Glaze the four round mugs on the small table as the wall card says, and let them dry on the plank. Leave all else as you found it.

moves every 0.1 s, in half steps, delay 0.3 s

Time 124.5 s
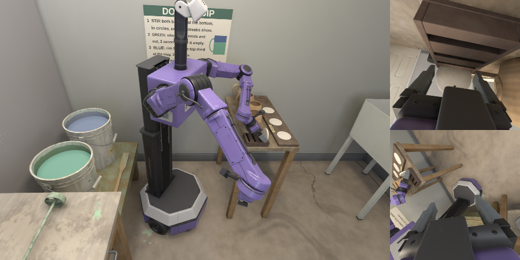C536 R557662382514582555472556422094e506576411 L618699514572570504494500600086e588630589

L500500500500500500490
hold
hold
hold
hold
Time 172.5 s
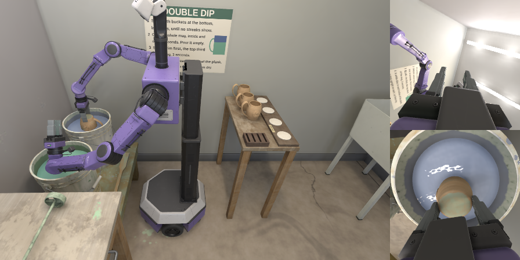C536 R328712560501600497484503599080e387601582 L338655471495418557501443418044e416665427

hold
hold
hold
hold
hold
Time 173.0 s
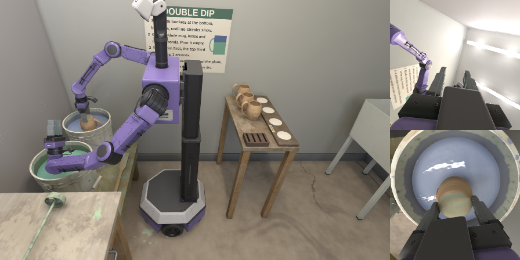C536 R328712560501600497484503599080e387601582 L338655471495418557501443418044e416665427

hold
hold
hold
hold
hold
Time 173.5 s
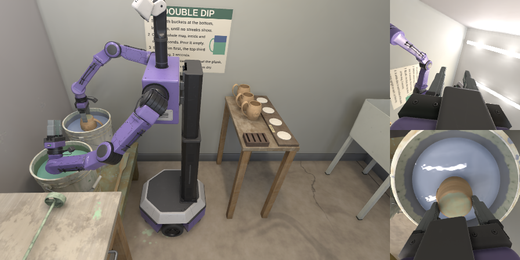C536 R328712560501600497484503599080e387601582 L338655471495418557501443418044e416665427

hold
hold
hold
hold
hold
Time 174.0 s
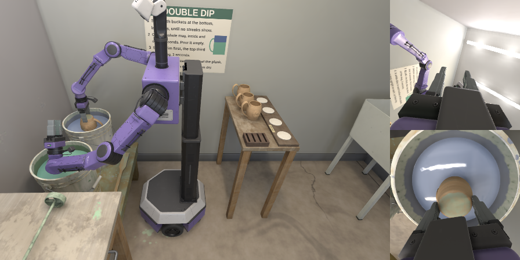C536 R328712560501600497484503599080e387601582 L338655471495418557501443418044e416665427

hold
hold
hold
hold
hold
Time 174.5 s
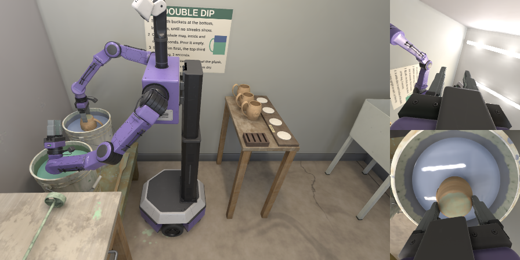C536 R328712560501600497484503599080e387601582 L338655471495418557501443418044e416665427

hold
hold
hold
hold
hold
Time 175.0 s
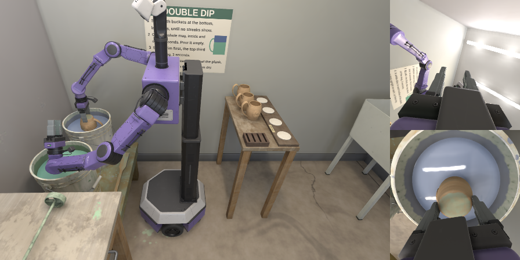C536 R328712560501600497484503599080e387601582 L338655471495418557501443418044e416665427

hold
hold
hold
R500462500e506476516
R499424502e516448518
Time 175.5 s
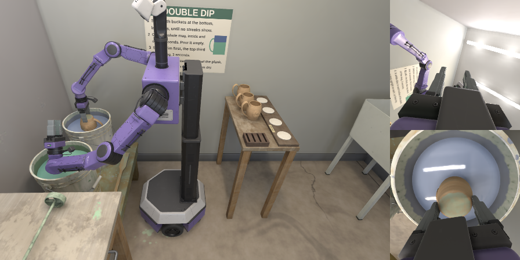C536 R328712560501600497484503599080e387601582 L338655471495418557501443418044e416665427

R499390502
R500382500
R501378498
R500378500
R500382500498500499500
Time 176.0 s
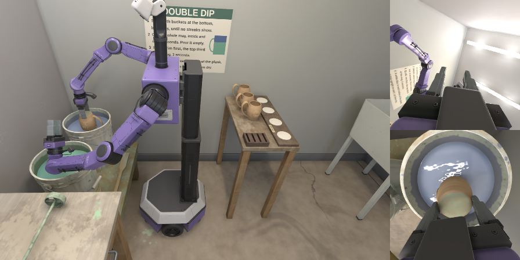C536 R328700560501600497484503599080e390591585 L338655471495418557501443418044e416665427

R499386502494500500500 L500500504498500499500
R498398504486500498500 L500496522496500500500
R498408506475500498500 L498494540491498501500
R498422510465500496500 L494490560487496499500
R497434512457500495500 L492488570485496500500
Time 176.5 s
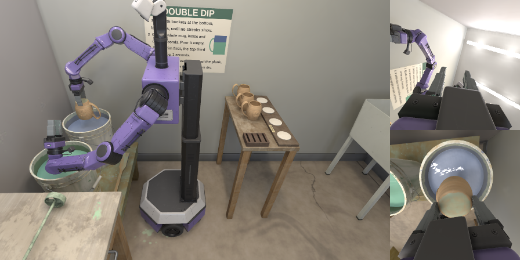C536 R328676560501600496484505599080e397579588 L338655471495418557501442418044e416665427

R497442512453500493500 L492488577483496499500
R497448512451500493500 L494488578483496499500
R496452509451500493500 L494488578483496499500
R497454507450500494500 L494488578483496499500
R498458506452500495500 L492486577483496499500
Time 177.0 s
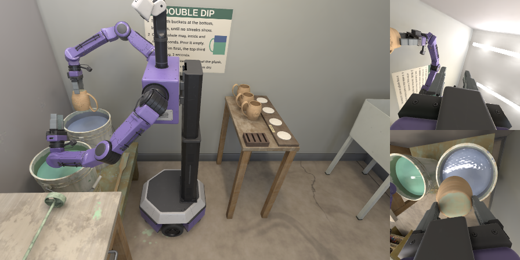C536 R328662562504596472485529595080e400578601 L337653483494423564502436423044e415663427

R500460506453500493500 L491488579483494499500
R500464504453500493500 L494488578482494501500
R499466502451500493500 L494488578484496502500e488492514
R499470497451500493500 L492488577485496500500
R500472496451500493500 L492486577485496500500
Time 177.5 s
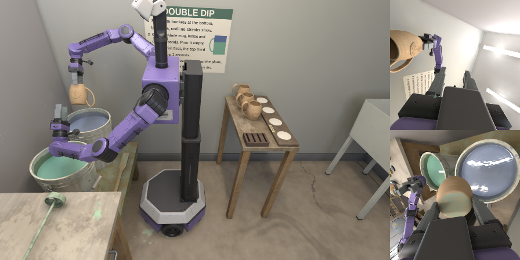C536 R327653563509580440487561578080e401586614 L335650500491432572504427432044e412661427

R500474494451502493500 L491488572483496499500
R500476489451502493500 L494490567485496500500
R502478486453500493500 L496492550487496499500
R502480486457500495500 L499494534
R503486488465500496500 L499496519
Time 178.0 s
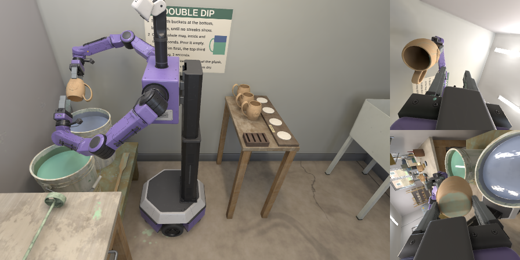C536 R327647563513553416491585552080e400596621 L333648516489440579507420441044e409658431

R501490492476500496500 L501498509497500501500
R502494494486500498500
hold
hold
R501496498496500498500
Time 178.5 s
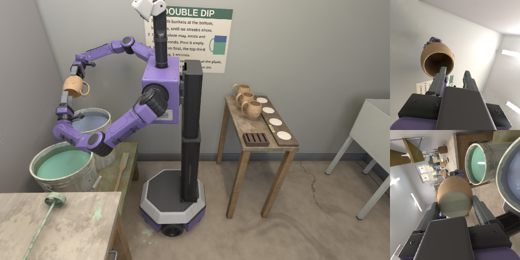C536 R327644561514527405494596526080e399605623 L332647524488445583508417445044e407657433

hold
hold
hold
L497482527
L495466552499502502500
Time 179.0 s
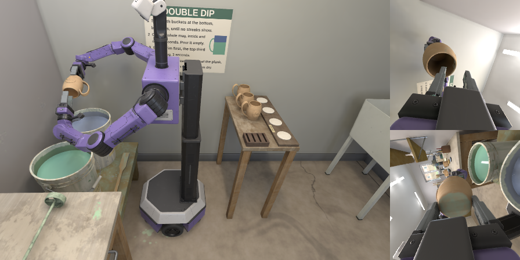C536 R327644560514524404495597523080e399606623 L332647524488445583508416446044e407657433

R502498501 L493456569
L493460564
L493466553
L496470542
L497480527
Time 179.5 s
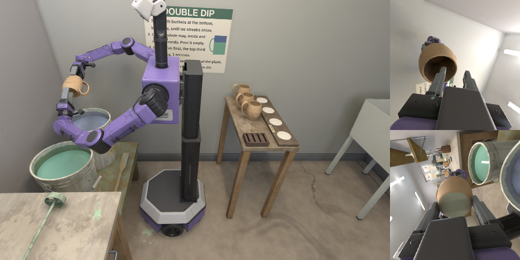C536 R327644560514524404495597523080e399606623 L331643530489445583508416446044e404655436

hold
hold
L502500501500500500460
L503500499500500500460
L503500499500500500460
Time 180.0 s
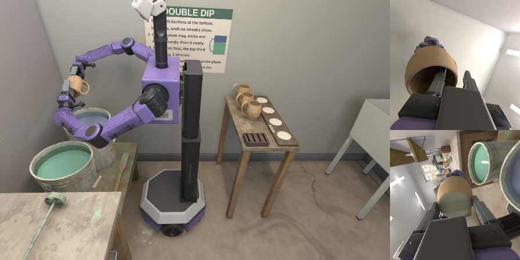C536 R327644560514524404495597523080e399606623 L330637539489445583508416446044e401653442

L501498498500500500489
hold
hold
hold
hold
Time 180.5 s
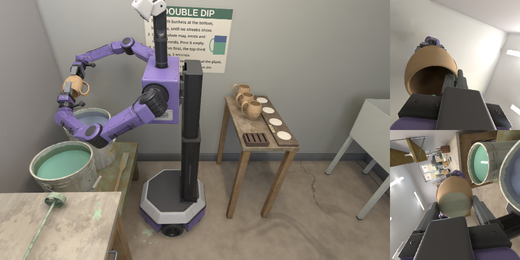C536 R327644560514524404495597524080e399606623 L330637539489446583508416447010e401653441

hold
L503498499
hold
hold
R502498501498500499514
